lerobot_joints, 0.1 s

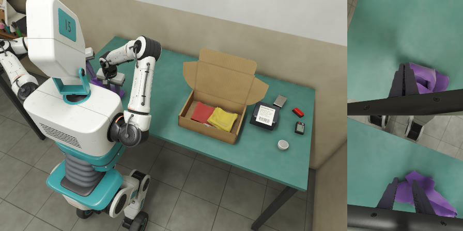R joints 134 -6 -122 103 -47 47 70, 349 84 69, 5 13 -99, -19 98 11, 36. L joints 115 66 -110 114 102 -78 -100, 429 278 76, 10 -15 -98, 56 -81 18, 3. Torso joints 258. Base. Camera -360 -579 1018, 58 25 -77, 40 -91 1
{"right_j1.pos": 134.1, "right_j2.pos": -5.6, "right_j3.pos": -122.2, "right_j4.pos": 102.8, "right_j5.pos": -46.7, "right_j6.pos": 46.8, "right_j7.pos": 70.3, "right_grip.pos": 28, "left_j1.pos": 114.9, "left_j2.pos": 66.4, "left_j3.pos": -110.4, "left_j4.pos": 114.2, "left_j5.pos": 101.7, "left_j6.pos": -78.3, "left_j7.pos": -100.0, "left_grip.pos": 2, "t1.pos": 258.5, "forward.pos": 0.0, "left.pos": 0.0, "turn_left.pos": 0.0}

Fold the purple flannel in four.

{"right_j1.pos": 131.8, "right_j2.pos": -10.6, "right_j3.pos": -122.0, "right_j4.pos": 95.2, "right_j5.pos": -42.2, "right_j6.pos": 53.0, "right_j7.pos": 73.1, "right_grip.pos": 28, "left_j1.pos": 114.8, "left_j2.pos": 66.4, "left_j3.pos": -110.4, "left_j4.pos": 114.2, "left_j5.pos": 101.8, "left_j6.pos": -78.3, "left_j7.pos": -100.0, "left_grip.pos": 3, "t1.pos": 258.5, "forward.pos": -0.1, "left.pos": 0.0, "turn_left.pos": 0.0}
